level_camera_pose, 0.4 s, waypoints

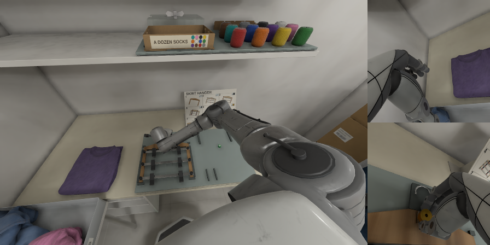R -124 730 526, -1 100 0, 27 0 96, 18, tips 15 31 134, 26 66 136, 6 65 135, -11 46 60. L -605 364 92, 0 100 0, 48 0 -88, 104, tips 9 10 133, 25 -112 135, 6 -113 135, -11 -113 131. Base. Head -29 46. Camera 1535, 0 72 70, 100 0 0
R469683381499600500527500596018t500500500i500500500m500500500r500500500 L349591273500600500548500412104t500500500i500500500m500500500r500500500 B500500500 E500500

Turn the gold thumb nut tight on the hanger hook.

R469682381500600500591500542004t501519494i498490497m500494498r500499501
